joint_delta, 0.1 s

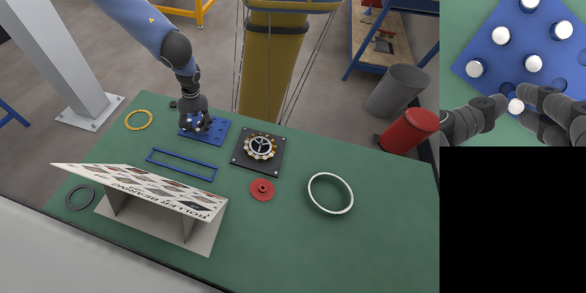R joints 85 56 -122 122 -60 -20 37, 528 -328 51, 0 1 -100, -40 92 1, 9, tips 0 -16 176, 15 13 178, -15 17 178. Torso joints 912. Base. Camera 1048 -173 707, -56 -6 -83, -11 99 0

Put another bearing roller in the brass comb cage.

R512452506508480505491491t500503499i500498499m500497499
